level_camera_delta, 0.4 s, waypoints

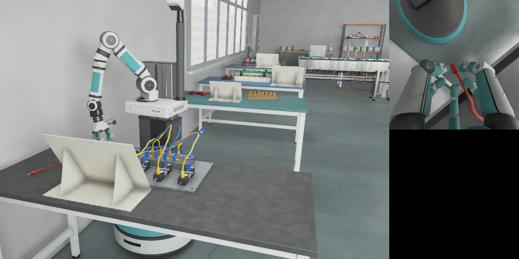R -561 684 1944, 21 97 -11, -34 -3 -94, 41, tips 0 -29 147, 27 -9 147, 17 23 146, -17 23 147, -27 -8 147. Base. Camera 1499, 0 29 96, 100 -1 0

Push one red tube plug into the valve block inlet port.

R509538497497499510501t500500500i500500500m500500500r500500499l500500500 B500500500
